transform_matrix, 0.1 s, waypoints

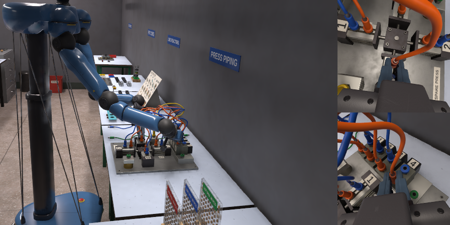R 682 -282 927, 38 72 -58, 88 -47 0, 12. L 485 -155 890, 12 -63 -77, -98 -18 0, 13. Base. Camera 472 -1861 1559, 9 95 -29, 100 -7 7
right matrix: 0.274 0.884 0.380 0.682 0.513 -0.468 0.720 -0.282 0.814 -0.002 -0.581 0.927; gripper: 0.012
left matrix: 0.141 -0.983 0.117 0.485 -0.755 -0.183 -0.630 -0.155 0.641 0.000 -0.768 0.890; gripper: 0.013
base: 0.000 0.000 0.000

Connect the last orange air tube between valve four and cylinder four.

right matrix: 0.273 0.884 0.380 0.682 0.511 -0.468 0.721 -0.282 0.815 -0.002 -0.580 0.927; gripper: 0.024
left matrix: 0.137 -0.984 0.117 0.485 -0.750 -0.180 -0.636 -0.155 0.647 0.000 -0.762 0.890; gripper: 0.021
base: 0.000 -0.001 0.000
